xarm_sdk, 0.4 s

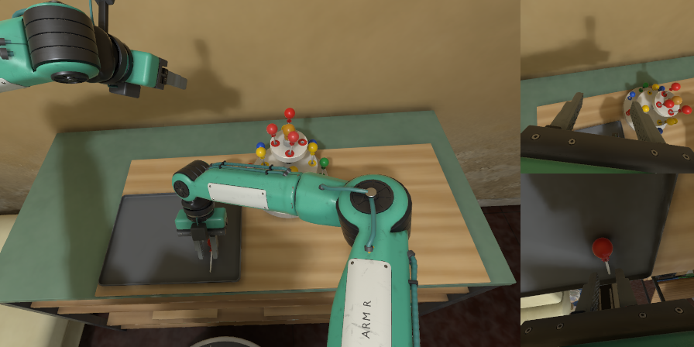R 418 90 51, -45 -15 -88, 32 -95 0, 24. L 617 189 406, 65 -1 -76, -2 -100 0, 70. Base. Camera 246 -153 763, 51 22 -83, 31 -95 -7
right.set_servo_cartesian([418.2, 89.6, 51.3, -179.9, 28.3, 19.0])
right.set_gripper_position(188)
left.set_servo_cartesian([616.6, 189.4, 405.9, 179.9, -40.6, -0.9])
left.set_gripper_position(539)
base.move(0.0, 0.0, 0.0)

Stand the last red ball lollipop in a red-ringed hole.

right.set_servo_cartesian([418.6, 88.1, 29.3, -179.8, 28.3, 18.3])
right.set_gripper_position(104)
left.set_servo_cartesian([616.5, 189.2, 406.0, 179.8, -40.6, -0.9])
base.move(-0.2, 0.0, 0.0)
